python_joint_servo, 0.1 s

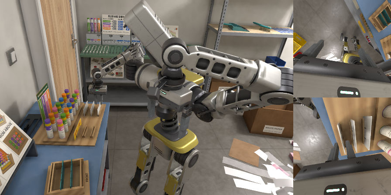R joints 87 136 -117 115 79 -63 -68, 79 -544 90, -1 -1 -100, 75 -66 0, 23. L joints -15 131 51 106 -42 102 -134, 320 246 493, 0 0 -100, 0 -100 0, 110. Torso joints 476. Base. Camera 719 570 865, -60 -62 -50, -74 67 6
right.servo_j([1.510, 2.382, -2.035, 2.011, 1.375, -1.100, -1.181])
right.gripper.move(0.023)
left.servo_j([-0.260, 2.292, 0.885, 1.852, -0.738, 1.778, -2.344])
left.gripper.move(0.110)
torso.move(0.476)
base.move(0.000, 0.000, 0.000)

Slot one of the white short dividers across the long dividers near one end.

right.servo_j([1.517, 2.375, -2.055, 1.999, 1.372, -1.085, -1.184])
